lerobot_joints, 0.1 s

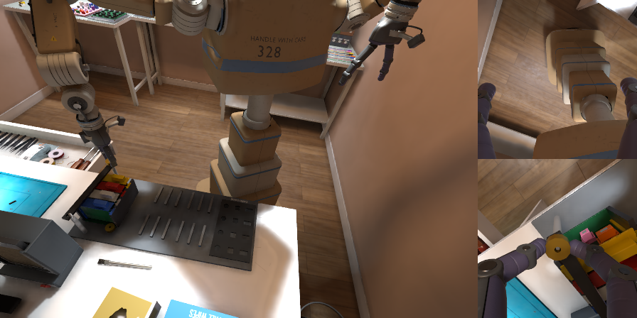R joints 51 111 -100 111 -40 -3 65, 88 -584 120, 0 1 -100, 92 39 0, 19, tips 0 -18 146, 0 18 146. L joints 143 20 -103 119 -69 45 -78, 281 144 438, 0 0 -100, 0 -100 0, 126, tips 0 75 146, 0 -74 147. Torso joints 570. Base. Camera 682 -431 689, -61 33 -72, 37 92 11
{"right_j1.pos": 50.6, "right_j2.pos": 110.9, "right_j3.pos": -100.5, "right_j4.pos": 111.5, "right_j5.pos": -40.1, "right_j6.pos": -2.8, "right_j7.pos": 64.5, "right_grip.pos": 15, "right_thumb_x.pos": 0.0, "right_thumb_y.pos": -17.8, "right_thumb_z.pos": 145.8, "right_index_x.pos": 0.0, "right_index_y.pos": 18.2, "right_index_z.pos": 146.2, "left_j1.pos": 142.9, "left_j2.pos": 19.6, "left_j3.pos": -103.3, "left_j4.pos": 119.0, "left_j5.pos": -68.6, "left_j6.pos": 45.3, "left_j7.pos": -77.7, "left_grip.pos": 100, "left_thumb_x.pos": 0.0, "left_thumb_y.pos": 74.6, "left_thumb_z.pos": 146.0, "left_index_x.pos": 0.0, "left_index_y.pos": -74.0, "left_index_z.pos": 146.6, "t1.pos": 570.4, "forward.pos": 0.0, "left.pos": 0.0, "turn_left.pos": 0.0}

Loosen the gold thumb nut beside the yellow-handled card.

{"right_j1.pos": 46.1, "right_j2.pos": 110.7, "right_j3.pos": -97.9, "right_j4.pos": 111.4, "right_j5.pos": -37.9, "right_j6.pos": -1.7, "right_j7.pos": 34.1, "right_grip.pos": 4, "right_thumb_x.pos": 0.0, "right_thumb_y.pos": -1.6, "right_thumb_z.pos": 139.5, "right_index_x.pos": 0.0, "right_index_y.pos": -5.7, "right_index_z.pos": 135.9, "left_j1.pos": 142.8, "left_j2.pos": 19.6, "left_j3.pos": -103.3, "left_j4.pos": 119.0, "left_j5.pos": -68.6, "left_j6.pos": 45.3, "left_j7.pos": -77.7, "left_grip.pos": 100, "left_thumb_x.pos": 0.0, "left_thumb_y.pos": 74.6, "left_thumb_z.pos": 146.0, "left_index_x.pos": 0.0, "left_index_y.pos": -74.0, "left_index_z.pos": 146.6, "t1.pos": 570.3, "forward.pos": 0.1, "left.pos": 0.0, "turn_left.pos": 0.0}
